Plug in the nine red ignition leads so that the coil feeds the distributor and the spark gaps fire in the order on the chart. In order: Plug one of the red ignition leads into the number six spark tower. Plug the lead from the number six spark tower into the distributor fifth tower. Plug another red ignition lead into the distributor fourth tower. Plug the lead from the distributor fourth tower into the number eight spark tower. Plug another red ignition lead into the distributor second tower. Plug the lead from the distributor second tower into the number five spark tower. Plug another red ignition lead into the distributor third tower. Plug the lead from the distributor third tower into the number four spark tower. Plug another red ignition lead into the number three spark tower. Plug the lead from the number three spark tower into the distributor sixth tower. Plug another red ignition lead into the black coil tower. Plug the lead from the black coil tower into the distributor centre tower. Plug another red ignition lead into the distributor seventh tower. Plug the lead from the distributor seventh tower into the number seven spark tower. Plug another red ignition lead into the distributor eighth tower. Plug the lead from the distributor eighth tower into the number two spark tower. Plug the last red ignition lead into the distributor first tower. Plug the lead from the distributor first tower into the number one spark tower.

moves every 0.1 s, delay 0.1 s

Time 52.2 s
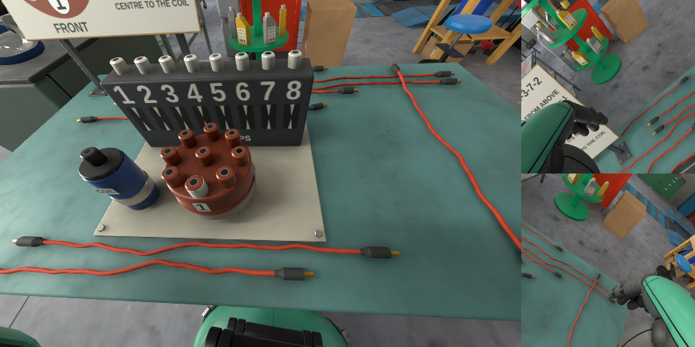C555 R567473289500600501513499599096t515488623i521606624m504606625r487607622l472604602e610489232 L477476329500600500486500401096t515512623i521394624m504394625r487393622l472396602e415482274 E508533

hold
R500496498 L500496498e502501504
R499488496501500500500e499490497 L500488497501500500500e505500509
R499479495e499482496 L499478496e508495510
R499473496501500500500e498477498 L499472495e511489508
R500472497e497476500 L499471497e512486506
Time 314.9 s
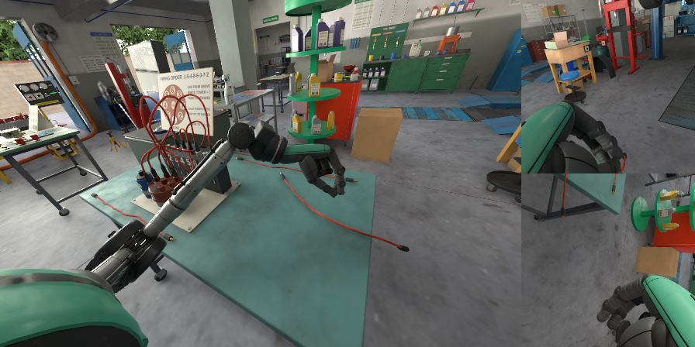C532 R626521258560580492474529592025t515527625i524566625m507566625r490541566l479539559e616528179 L531561322544581461412530464000t515460624i524447626m506447625r490460563l479461557e424577306 E530522

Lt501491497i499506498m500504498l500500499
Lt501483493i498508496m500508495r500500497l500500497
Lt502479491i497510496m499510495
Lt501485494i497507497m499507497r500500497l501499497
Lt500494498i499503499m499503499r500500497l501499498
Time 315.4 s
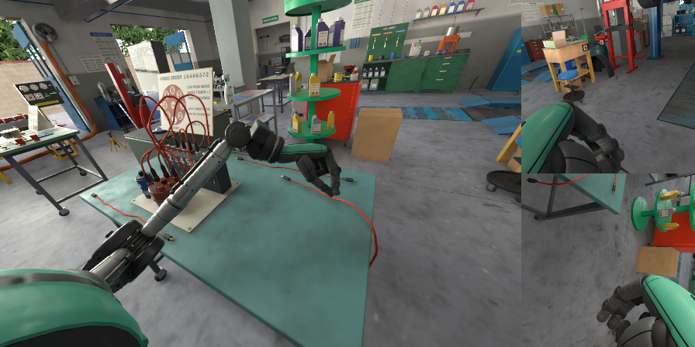C532 R626521258560580492474529592025t515527625i524566625m507566625r490541566l479539559e615528179 L530561323543581460411529464000t515457624i524450625m507450624r490459564l479461558e423576306 E530522

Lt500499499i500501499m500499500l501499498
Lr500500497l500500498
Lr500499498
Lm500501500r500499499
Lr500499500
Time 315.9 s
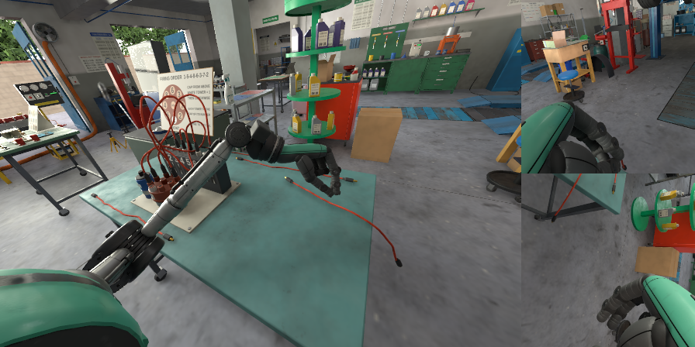C532 R626521258560580492474529592025t515527625i524566625m507566625r490541566l479539559e615528179 L530561323543581460411529464000t515457624i524449625m506449625r490459560l479460554e423576306 E530522

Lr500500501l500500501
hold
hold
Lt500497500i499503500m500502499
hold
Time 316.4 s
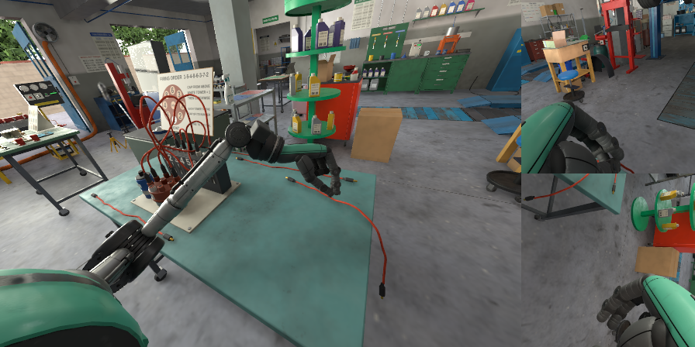C532 R626521258560580492474529592025t515527625i524566625m507566625r490541566l479539559e615528179 L530561323543581460411529464000t515457623i524449625m506449625r490459560l478460555e423576306 E530522

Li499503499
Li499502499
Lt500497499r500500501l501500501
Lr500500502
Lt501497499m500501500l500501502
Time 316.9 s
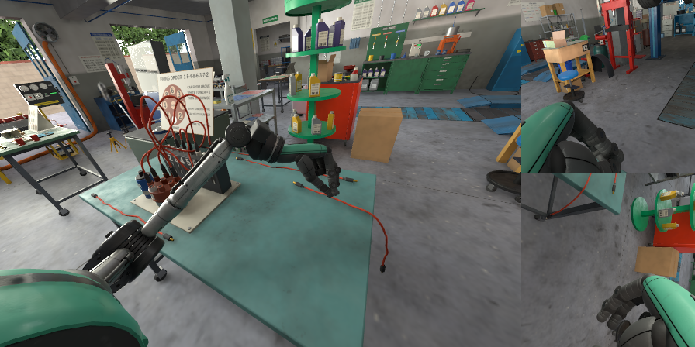C532 R626521258560580492474529592025t515527625i524566625m507566625r490541566l479539559e615528179 L530561323543581460411529464000t514459625i523451625m506450625r490459561l479460555e423576306 E530522

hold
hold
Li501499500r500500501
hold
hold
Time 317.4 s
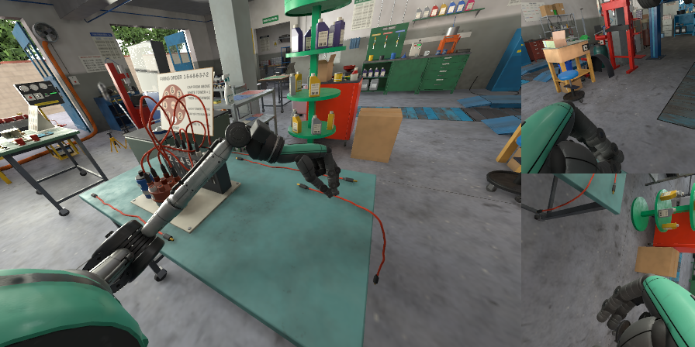C532 R626521258560580492474529592025t515527625i524566625m507566625r490541566l479539559e615528179 L530561323543581460411529464000t514459625i523452625m506450625r490459562l478461557e423576306 E530522

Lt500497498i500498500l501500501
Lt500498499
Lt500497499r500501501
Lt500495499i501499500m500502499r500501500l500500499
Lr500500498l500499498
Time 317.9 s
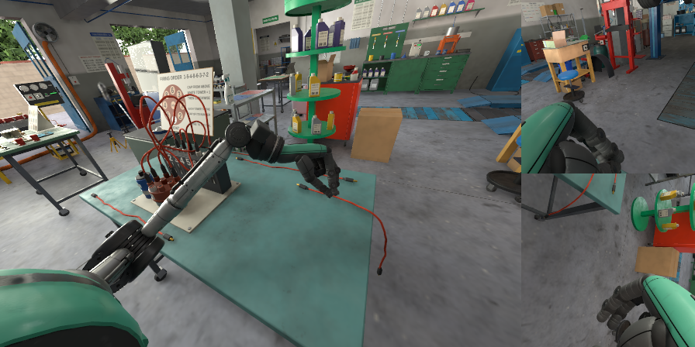C532 R626521258560580492474529592025t515527625i524566625m507566625r490541566l479539559e615528179 L530561323543581460411529464000t514460624i523452625m506450625r490459564l479461558e423576306 E530522

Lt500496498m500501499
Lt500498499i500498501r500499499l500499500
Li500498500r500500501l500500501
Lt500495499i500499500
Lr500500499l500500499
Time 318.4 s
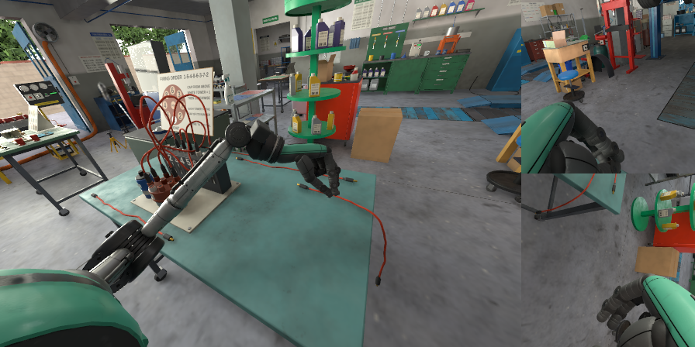C532 R626521258560580492474529592025t515527625i524566625m507566625r490541566l479539559e615528179 L530561323543581460411529464000t514459624i524451625m506450625r490459562l479460556e423576306 E530522

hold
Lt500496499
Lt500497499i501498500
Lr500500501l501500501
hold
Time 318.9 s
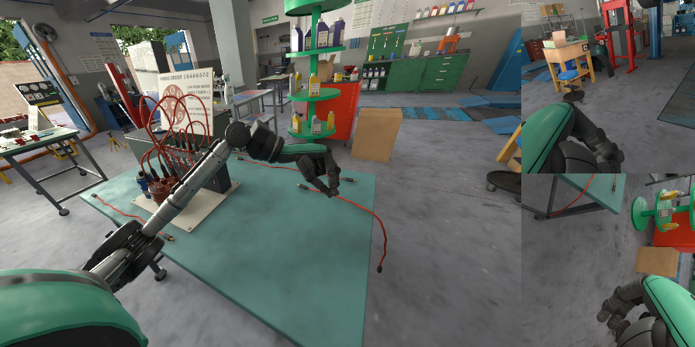C532 R626521258560580492474529592025t515527625i524566625m507566625r490541566l479539559e615528179 L530561323543581460411529464000t514459624i523452625m506450625r490459561l478460556e423576306 E530522

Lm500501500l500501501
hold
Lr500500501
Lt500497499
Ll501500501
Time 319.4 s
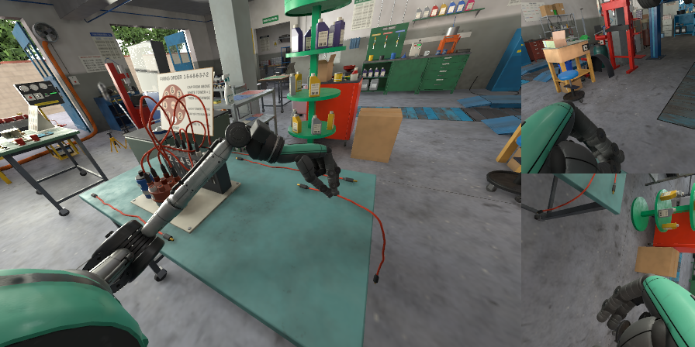C532 R626521258560580492474529592025t515527625i524566625m507566625r490541566l479539559e615528179 L530561323543581460411529464000t514459624i524452625m506450625r490459563l478461557e423576306 E530522

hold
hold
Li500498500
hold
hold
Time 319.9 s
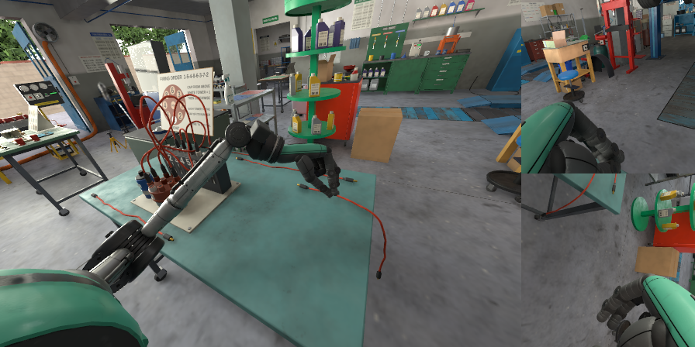C532 R626521258560580492474529592025t515527625i524566625m507566625r490541566l479539559e615528179 L530561323543581460411529464000t514459624i524452625m506450625r490459563l479461557e423576306 E530522

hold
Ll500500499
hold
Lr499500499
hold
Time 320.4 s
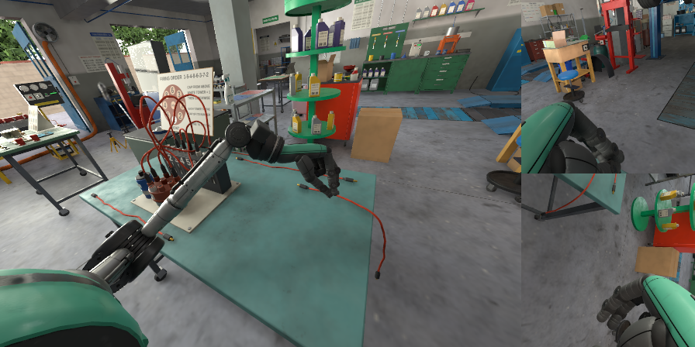C532 R626521258560580492474529592025t515527625i524566625m507566625r490541566l479539559e615528179 L530561323543581460411529464000t514459624i523452625m506450625r491459563l479461557e423576306 E530522

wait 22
Li501498500
hold
hold
hold
hold
hold
hold
Lr500500501
Ll500500501
hold
hold
hold
hold
hold
hold
hold
hold
hold
hold
hold
hold
hold
hold
hold
hold
hold
hold
hold
hold
Li500498500
hold
hold
Lr500500499
Lt500496499m500501499l501500499
hold
hold
hold
hold
L518514516502496504500t500498499i502493502m500499500
L536529532504491508500t500507500i502488502m500491501r500500501l500500501
L545536540506489511500t500518500i502479501m500482501r500500502l500500502
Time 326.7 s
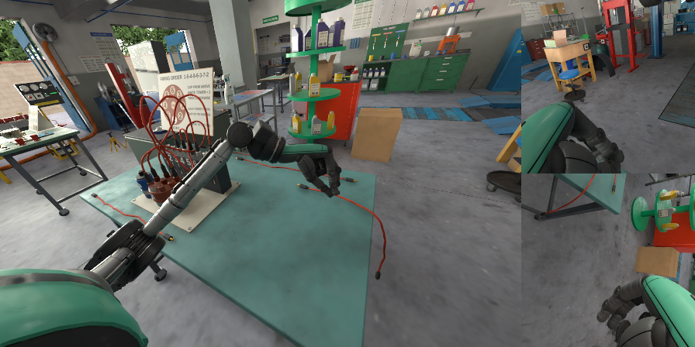C532 R626521258560579492474529592025t515527625i524566625m507566625r490541566l479539559e615528180 L533563325542582462411528463000t514459624i524451625m506450625r490459563l479461557e426576308 E530522

L545536540506489511500t500522500i501478501m500479500
L544536540506489511500i500483498m500484500r500500502l500500502
L544536540507489510500
L544536540507489510500i499497499m500497500
L542536537507489510500t501500500
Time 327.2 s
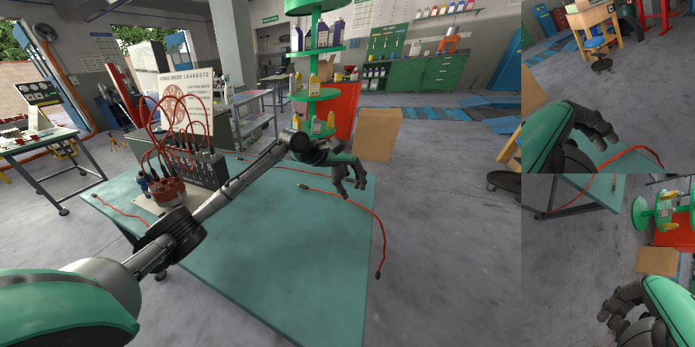C532 R626521258560579492474529592025t515527625i524566625m507566625r490541566l479539559e615528179 L556583346530592476415515449039t514480624i525427626m506426626r490459565l478461559e449574313 E530522

L527534524505492507500
L510531509
L499525502
L498518500t500498501i500502500m500502500
L500511500t500496499i499503499m500502499
